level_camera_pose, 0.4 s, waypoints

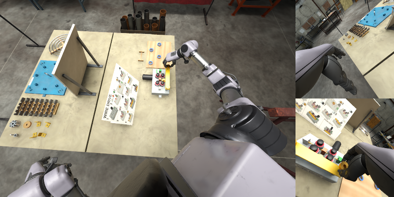R 173 693 513, 0 100 0, -99 0 13, 23, tips 14 29 124, 22 66 125, 5 66 124, -12 43 55, -28 40 51. L -440 555 -147, 0 100 0, 99 0 -17, 96, tips 15 12 123, 26 -105 124, 5 -106 125, -16 -106 122, -40 -102 103. Base. Camera 842, 0 95 32, 100 0 0
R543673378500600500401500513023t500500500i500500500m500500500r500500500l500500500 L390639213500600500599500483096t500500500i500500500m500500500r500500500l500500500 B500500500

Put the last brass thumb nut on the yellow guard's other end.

R544675379500600501401500515008t504532486i499483494m500484494
